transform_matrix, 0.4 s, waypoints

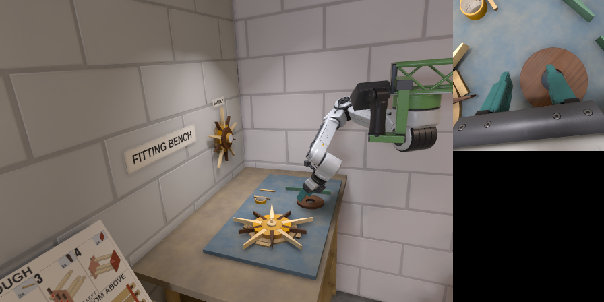R 727 -57 71, 54 -24 -81, -40 -92 0, 56. Base. Camera 442 1172 679, 46 -84 -28, -89 -46 -9
matrix: 0.742 -0.400 0.538 0.727 -0.323 -0.917 -0.236 -0.057 0.587 0.001 -0.809 0.071; gripper: 0.056
base: 0.000 0.000 0.000

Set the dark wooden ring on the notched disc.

matrix: 0.751 -0.376 0.544 0.726 -0.303 -0.927 -0.222 -0.055 0.587 0.002 -0.809 0.043
